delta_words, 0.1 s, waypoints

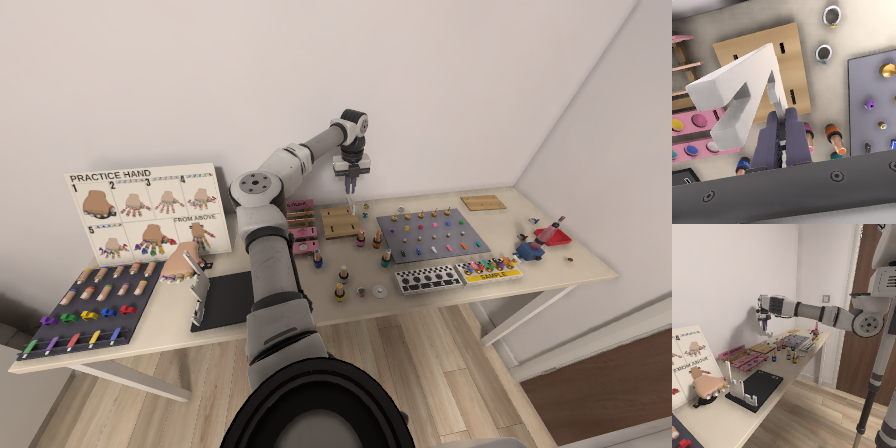R 49 463 632, 0 100 1, 99 0 17, 6. Base. Head -10 45. Camera 626, 0 71 71, 100 0 0

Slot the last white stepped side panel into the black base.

R left 60 up 70 near 70 tipaway 2 ccw 1 tipright 4 close 6 B500500500 E499500
